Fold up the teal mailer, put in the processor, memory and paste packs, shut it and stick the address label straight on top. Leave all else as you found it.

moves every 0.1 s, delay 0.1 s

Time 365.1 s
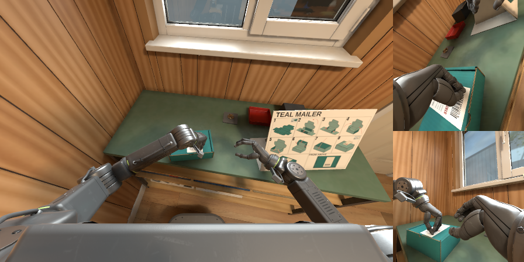C554 R542621318413545520488441580022t513522605i517557605m504557605r490557602l477559592e601603222 L503638331496600495437494422000t510464601i518460605m503458605r490458602l477457592e424605281 E500554

L499496499
Li499502499
hold
L499499499
hold
hold
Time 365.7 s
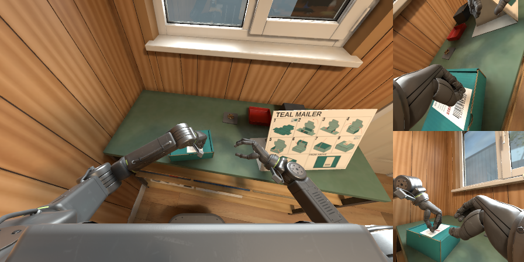C554 R542621318413545520488441580022t513522605i517557605m504557605r490557602l477559592e601603222 L503637331496600496437494422000t510464601i518460605m503458605r490458602l477457592e424605281 E500554

L499499499
L498499499
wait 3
Rt500498500i500502500m500502500r500502500l500502500 L499488499504500497500i500501500l500499500
Rt500493500i500508500m500508500r500508500l500508500 L496477498507500494500t500507501i500494502m499494501r499493501l498493501
Rt500487500i500513500m500513500r500511501l500513500 L487471497510498493500t500521502i501483503m499484502r499482501l498482502
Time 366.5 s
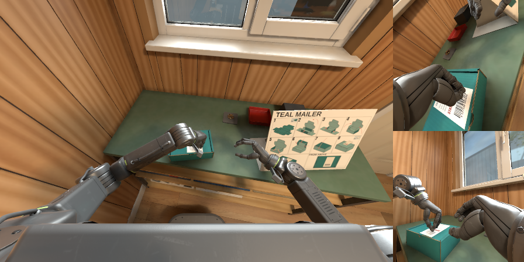C554 R542621318413545520488441580028t513519605i517559605m504560606r490560602l477562592e601603222 L503634331499600499437498422000t510465601i518458606m503456606r489456603l476454592e422605280 E500554

Rt500488500i500512500m500512500r500512500l500511500 L474471497510496493500t500529501i502475501m499475501r500474500l500475500
L460475496509494494500t500523500i500477499m501478499r501481499l502480499
Rl500503500 L449479496508492495500t501513500i499485498m501486498l502488498
L442482496507491495500i499492498r500494499l501494499
L439483497506490496500t501501501
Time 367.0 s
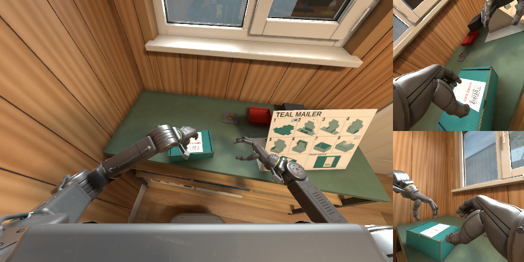C554 R542621318413545520488441580051t513507605i517571605m504571605r490572602l477574592e601603222 L488624330507599511444513418052t510494603i518430606m503429605r490430602l476427592e407602272 E500554

L438483497506490496500t501500501
L438483496507490496500
L440484496507490496500t501499500e452466464
L444485496506491497500
L452487497505492497500t501499500
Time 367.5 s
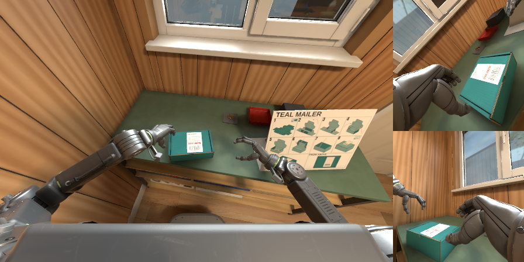C554 R542621319413545520488441580051t513507605i517571605m504571605r490572602l477574592e601603222 L467618330510597520456523413053t511494604i518429605m503428605r489428602l477426592e392594260 E500554

L462489497504494498500
L475492498
hold
L495498499501499500500
hold
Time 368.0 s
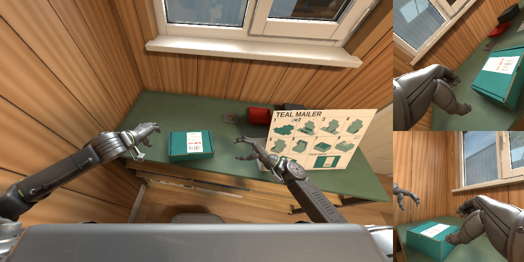C554 R542621319413545520487441580051t513507605i517571605m504571605r490572602l477574592e601603222 L455615329511596525462527412052t512493604i518429605m503428605r489428602l477426592e381583252 E500554

hold
hold
hold
hold
hold
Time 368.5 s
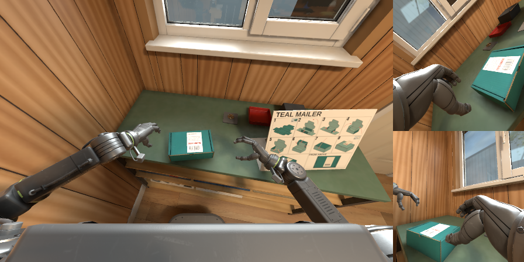C554 R542621319413545520487441580051t513507605i517571605m504571605r490572602l477574592e601603222 L455615329511596526462528412052t512493604i518429605m503428605r489428602l477426592e381583251 E500554

hold
hold
hold
hold
hold
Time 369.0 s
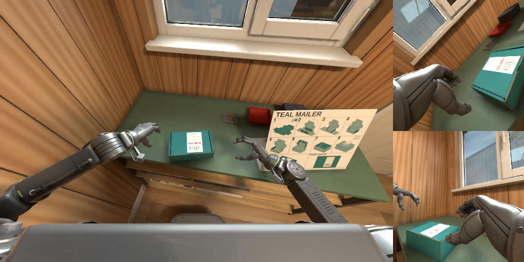C554 R542621319413545520487441580051t513507605i517571605m504571605r490572602l477574592e601603222 L455615329511596526462528412052t512493604i518429605m503428605r489428602l477426592e381583251 E500554

done
